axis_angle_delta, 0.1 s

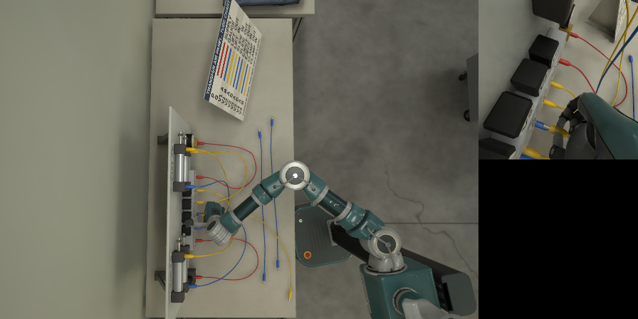R 634 -322 102, 39 28 -87, -26 -88 -40, 0, tips 16 36 106, 18 57 108, 6 45 62, -10 43 56, -20 38 54. Camera 467 -437 1320, -1 -7 -100, -98 18 0

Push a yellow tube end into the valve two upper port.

position: 0.1 0.0 0.0; gripper: 0.0; thumb: 0.4 2.1 -1.3; index: 0.5 -2.0 -1.5; middle: 0.0 0.0 0.0; ring: 0.0 0.0 0.0; little: 0.1 0.0 0.0
